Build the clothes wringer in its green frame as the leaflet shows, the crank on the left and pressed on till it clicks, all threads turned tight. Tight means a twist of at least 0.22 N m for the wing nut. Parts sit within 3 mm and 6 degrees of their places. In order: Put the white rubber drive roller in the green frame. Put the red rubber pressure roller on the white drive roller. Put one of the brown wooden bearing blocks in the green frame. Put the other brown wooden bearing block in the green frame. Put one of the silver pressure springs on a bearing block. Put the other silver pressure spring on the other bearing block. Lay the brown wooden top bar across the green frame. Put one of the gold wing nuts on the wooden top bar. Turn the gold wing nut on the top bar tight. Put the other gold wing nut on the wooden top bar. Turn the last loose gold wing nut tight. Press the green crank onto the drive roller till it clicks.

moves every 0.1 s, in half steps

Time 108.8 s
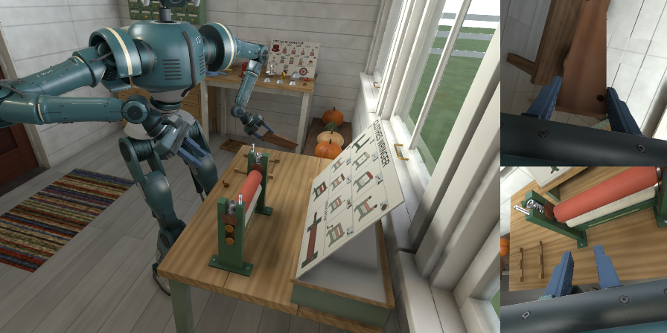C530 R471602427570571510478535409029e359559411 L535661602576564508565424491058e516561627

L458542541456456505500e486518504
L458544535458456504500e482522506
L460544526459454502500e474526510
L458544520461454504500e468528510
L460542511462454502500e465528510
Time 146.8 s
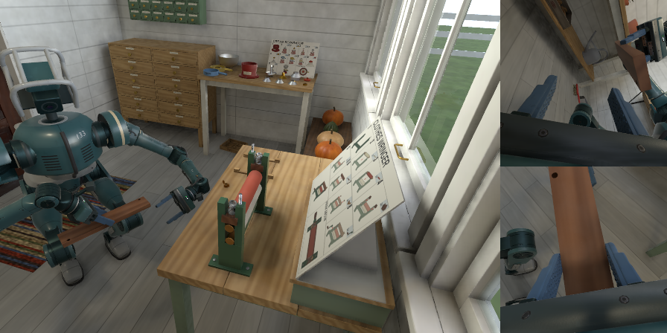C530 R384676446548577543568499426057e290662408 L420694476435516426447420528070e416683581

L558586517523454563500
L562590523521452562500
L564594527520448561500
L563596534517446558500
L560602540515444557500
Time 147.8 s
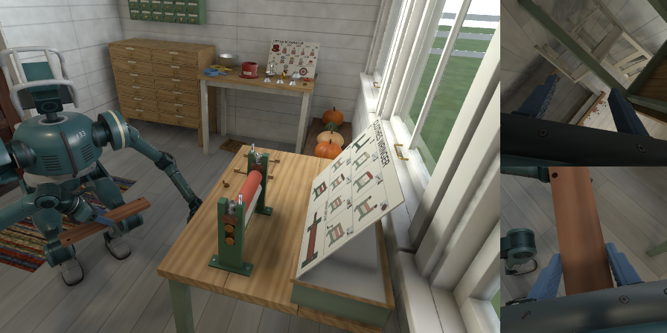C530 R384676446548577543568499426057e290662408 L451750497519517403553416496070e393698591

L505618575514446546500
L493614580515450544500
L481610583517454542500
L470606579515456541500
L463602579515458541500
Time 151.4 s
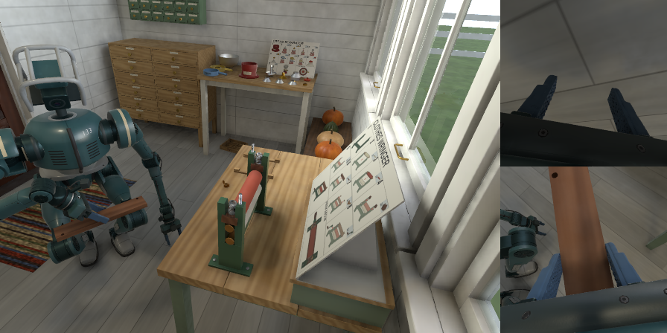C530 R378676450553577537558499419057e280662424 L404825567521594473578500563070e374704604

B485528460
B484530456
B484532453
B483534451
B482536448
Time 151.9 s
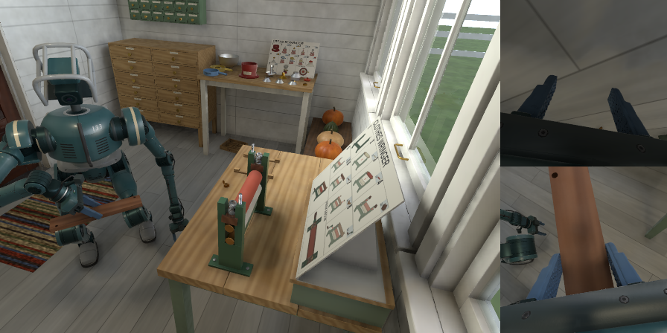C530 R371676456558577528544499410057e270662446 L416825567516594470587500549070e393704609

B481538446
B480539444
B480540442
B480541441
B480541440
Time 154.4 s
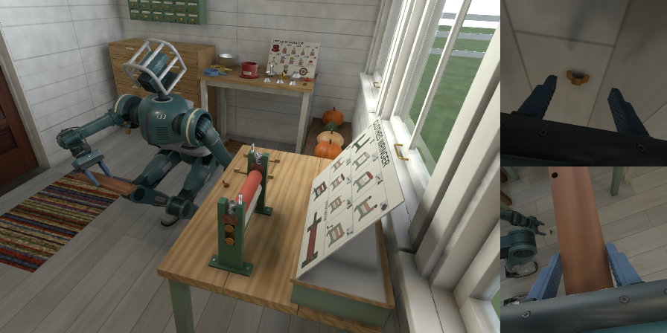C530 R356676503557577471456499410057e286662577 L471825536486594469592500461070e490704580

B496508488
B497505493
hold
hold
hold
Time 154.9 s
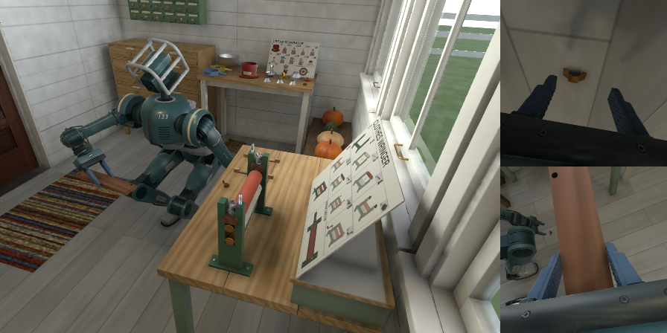C530 R356676505557577470454499411057e288662580 L472825535486594469591500459070e492705578

R500500500 B500498500
B500494500
B500489500
B500490500
hold
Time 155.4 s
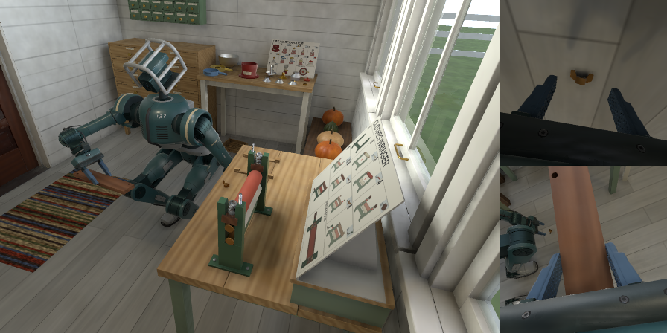C530 R353676506557577470454499411057e285662581 L469825536486594469591500459070e489705580

hold
hold
hold
hold
R500500500 L496512492503500500482
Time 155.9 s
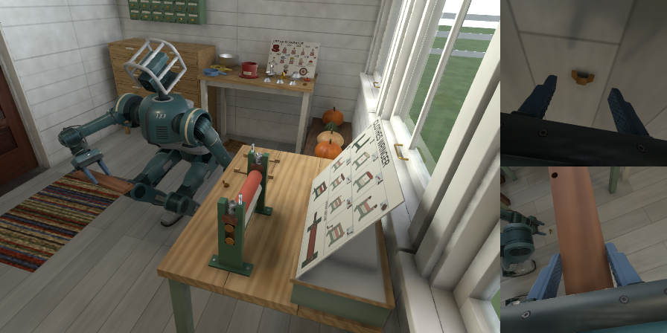C530 R353676506557577470454499411057e285662581 L469825537486594469591500459070e489705580

L491524482507500498500
L489530475508500496500
L489532478508500496500
L492532485
L496526489
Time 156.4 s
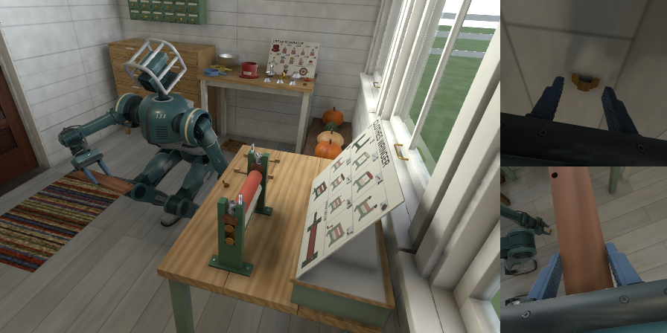C530 R353676506557577470454499411057e285662581 L466833532488596474591501459052e481709567

L497522495501500498500
L499518494
L500514497
L501510498
hold
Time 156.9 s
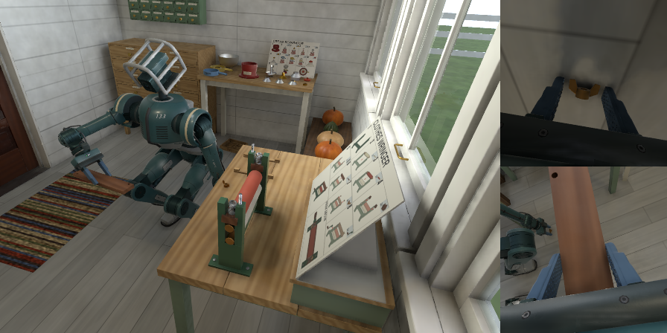C530 R353676506557577470454499411057e285662581 L466838531488596475591500459052e474711560

L500502500
hold
hold
L500500503
L500498503
hold
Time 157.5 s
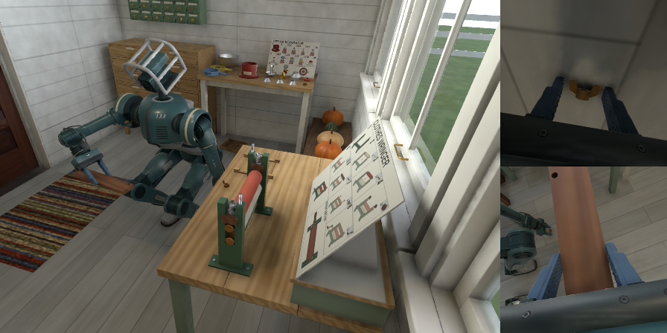C530 R353676506557577470454499411057e285662582 L466837531489596475591500459052e474711561

hold
hold
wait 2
L500498500500500500497
hold
L500500500500500500497
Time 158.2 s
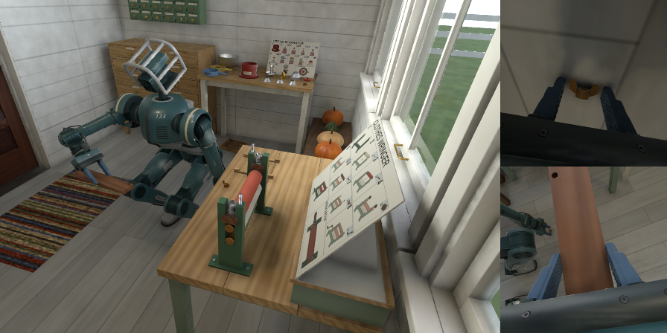C530 R353676506557577470454499411057e285662581 L466837531489596475591500459046e475711561

hold
L500500500500500500497
L500500500
L500500500500500500497
hold
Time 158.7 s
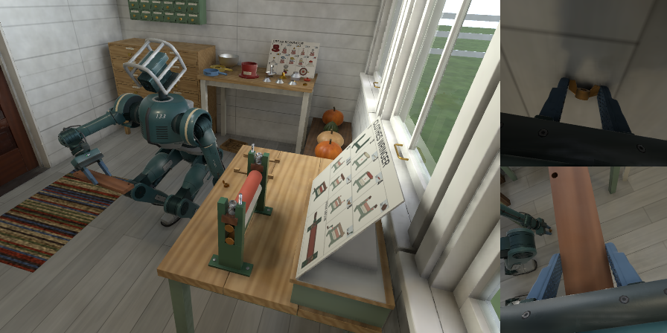C530 R353676506557577470454499411057e285662581 L466837531489596475591500459040e475711561

L500500500500500500497
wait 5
L497492503
L499482502
L503476500
L503474497
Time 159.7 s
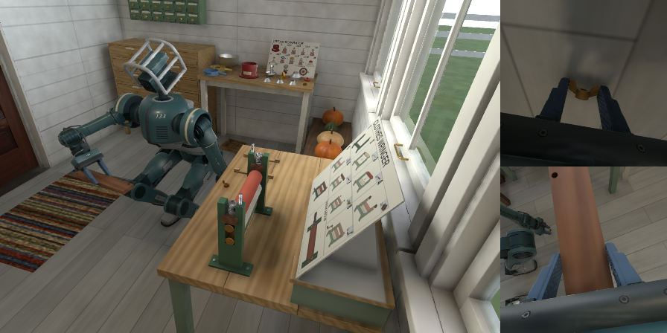C530 R353676506557577470454499411057e285662581 L466834531489596475591500459039e480709566

L501474498
L500478500
L500486500
hold
hold
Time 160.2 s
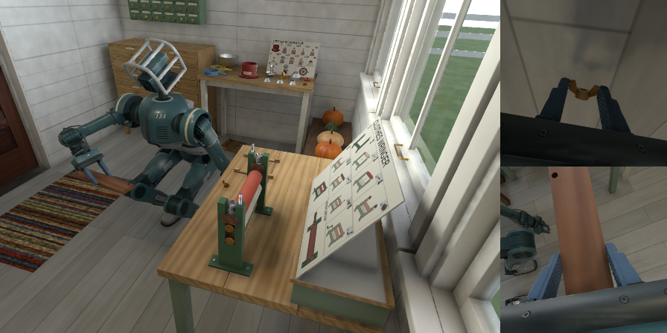C530 R353676506557577470454499411057e285662581 L466829531489596475591500459039e485707570

hold
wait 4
L489496485499500502500
L476488470495500503500
L469482456492500504500
L466480453492498504500
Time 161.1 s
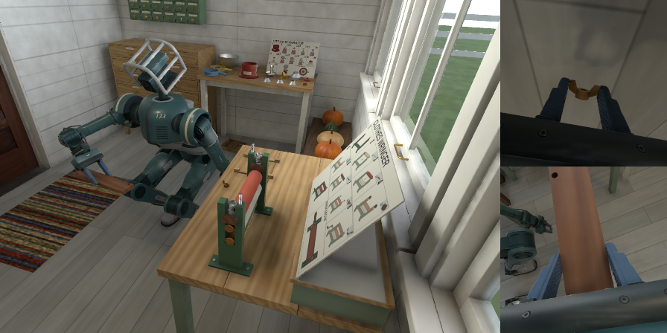C530 R353676506557577470454499411057e285662581 L462827526487595472591501459039e484708570

L464480447489498504500
L463480448489498504500
L463480448489498504500
L463478448491498505500
L463478448491498505500
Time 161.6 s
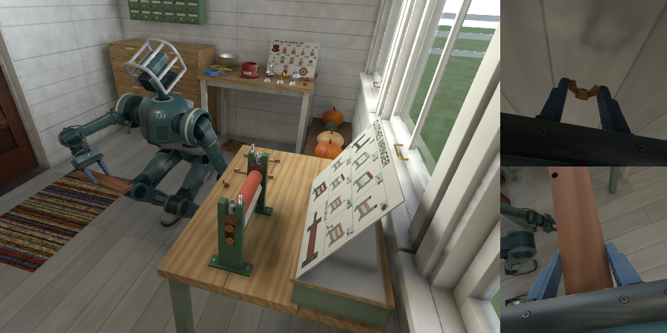C530 R353676506557577470454499411057e285662581 L453823514484592464592500461039e481709569

L463478448489498504500
L463478448489500504500
L464480449492500504500
L469484459492498504500
L477486468
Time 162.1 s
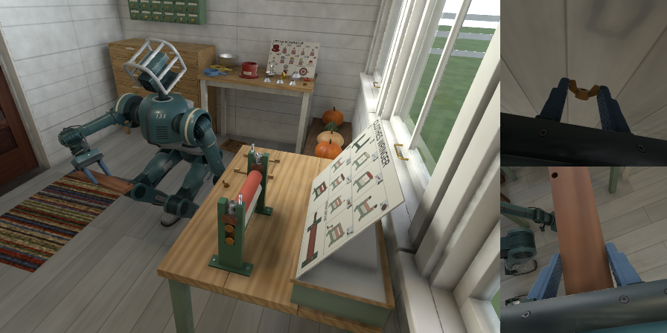C530 R353676506557577470454499411057e285662581 L442817499481587455592501462039e475711566

L490492484
L496496492497500500500
hold
hold
hold
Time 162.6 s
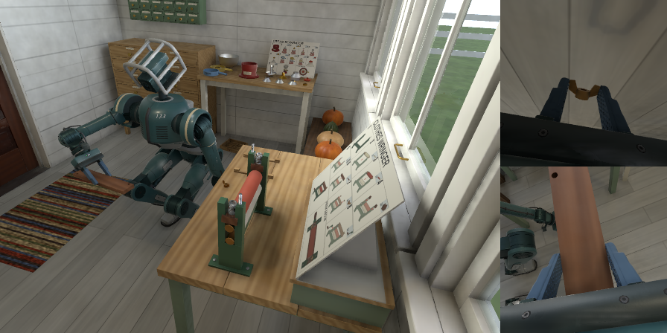C530 R353676506557577470454499411057e285662581 L441816497481586454593500462039e474712566

R500496500 L499496502
R500488500e500490500 L499490502e500490500
R500480500e500480500 L500482500e498480499
R500474500e500474500 L501476498e497474497
R500470500e500468500 L500470500e498470499
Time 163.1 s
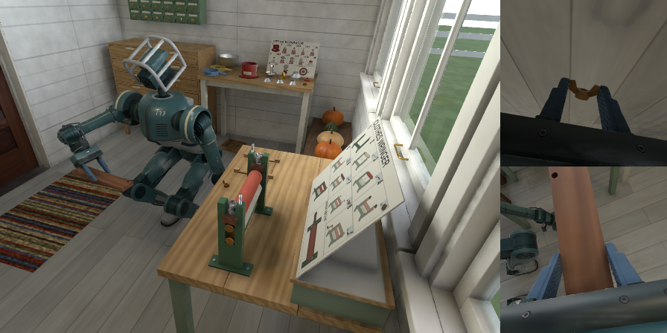C530 R353672506557577470454499411057e285659581 L441812497481586454593500462039e474708566

R500460500e500462500 L500462500e498462499
R500454500e500456500 L500456500e500456500
R499450502e498452499 L500450500e503454503
R499444502e500450497 L500444500e508454506
R500446500e500452497 L500448500e506454505
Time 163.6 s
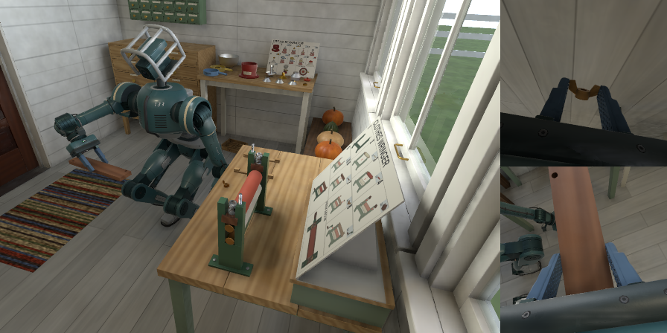C530 R353658506557577470454499411057e285647581 L441798497481586454593500462039e475697567

R500454500e501456498 L500456500e502458501
R500460500e500458500 L500460500e498458499
R500458500e500458500 L500458500e498458499
R500458500e500456500 L500456500e500456500
R500456500e500456500 L500456500e500456500
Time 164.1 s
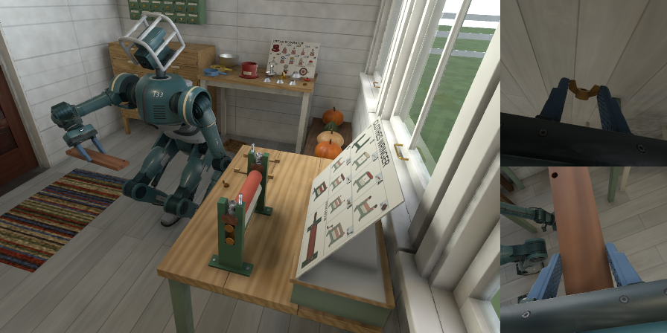C530 R353647506557577470454499411057e285636581 L441787497481586454593500462039e475685567

R500454500e500456500 L500456500e500456500
R500456500e500456500 L500458500e498456499
R500456500e500456500 L500456500e500456500
R499456502e499456502 L500456500e500456500
R499454502e500456500 L500454500e502456501
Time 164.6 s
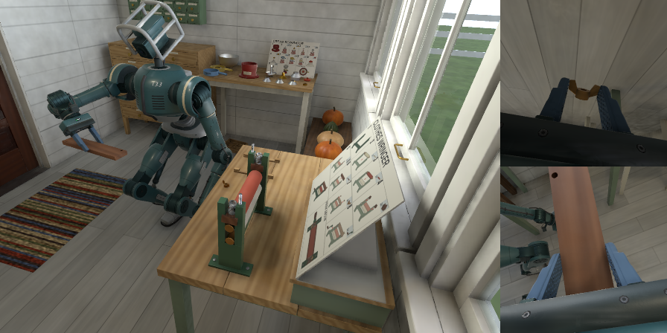C530 R353637506557577470454499411057e285624581 L441776497481586454593500462039e475674567

R502456501e500456500 L500458500e500458500
R502458501e500458500 L500460500e498458499
R500456500e500456500 L500456500e500458500
R498456499e500456500 L500456500e500456500
R500458500e500458500 L500458500e498458499
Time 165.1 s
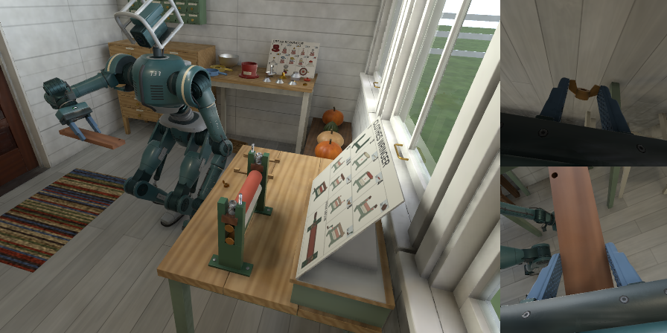C530 R353624506557577470454499411057e285612581 L441764497481586454593500462039e475662567

R500456500e500458500 L500458500e500458500
R500456500e500458500 L500456500e500458500
R500454500e500456500 L500456500e500456500
R500454500e500456500 L500456500e501456498
R500456500e500456500 L500458500e498458499
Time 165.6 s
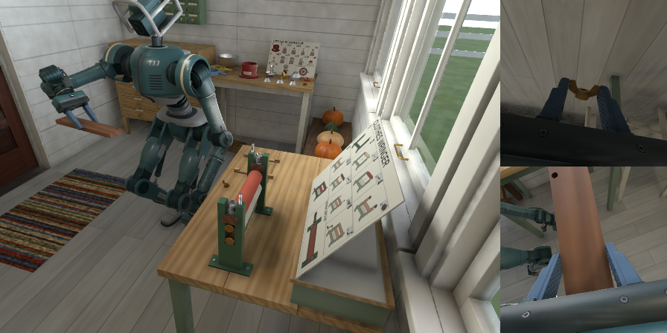C530 R353614506557577470454499411057e285601581 L441754497481586454593500462039e475651567

R500458500e500458500 L500458500e498458499
R500458500e500458500 L500458500e498458499
R500454500e500456500 L500454500e502456501
R500456500e500456500 L500456500e500456500
R500456500e500456500 L500458500e498458499
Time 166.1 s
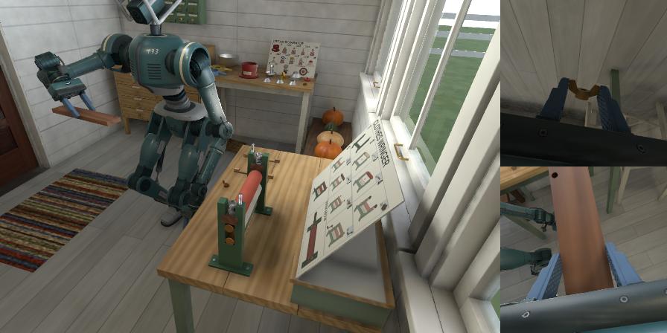C530 R353601506557577470454499411057e285589581 L441741497481586454593500462039e475639567

R500456500e500456500 L500456500e500458500
R499456502e499456502 L500458500e500458500
R499458502e499458502 L500460500e500458497
R500458500e500458500 L500458500e498458499
R500458500e500458500 L500458500e498456499
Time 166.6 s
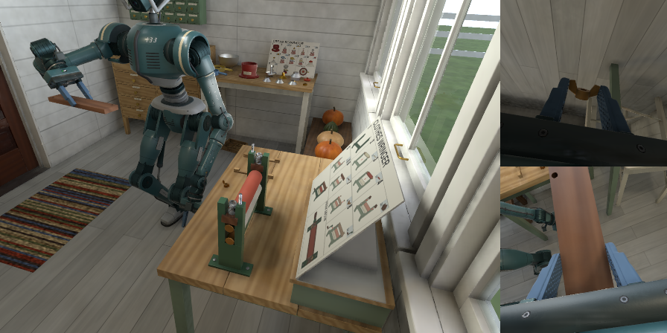C530 R353590506557577470454499411057e285578581 L441730497481586454593500462039e475628567

R502462501e500460503 L500464500e495458496
R500470500e500464503 L498470499e491462492
R500478500e500474503 L500478500e495472496
R500484500e500484500 L500484500e498484499
R500490500 Le502494501
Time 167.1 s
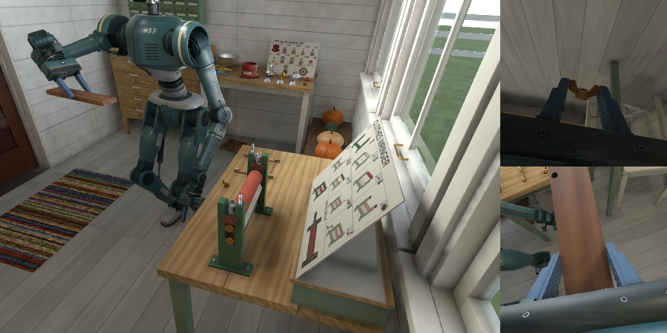C530 R353584506557577470454499411057e285570582 L441724497481586454593500462039e474620566

hold
hold
hold
L491480490494510495500
L478458476485522490500
L464436462474532484500
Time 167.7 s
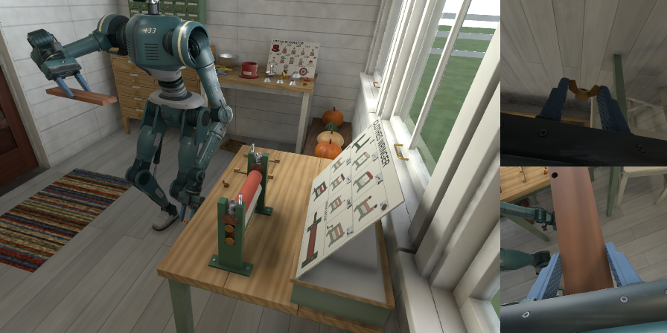C530 R353584506557577470454499411057e285570581 L439720495480585451589495455039e475619567

L457424454467540480500
L451416449464544481500
L451414449465544479500
L450414451464544478500
L456414453462544476500
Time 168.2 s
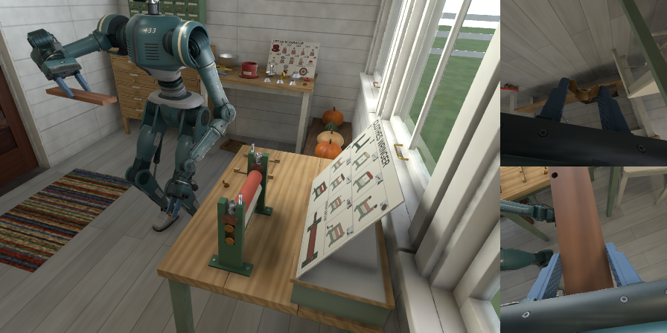C530 R353584506557577470454499411057e285570581 L427700484473573437566466433039e478618568

L462412458461544475500
L471414463461544472500
L480418471460544470500
L488418474462542468500
L493420481462540468500
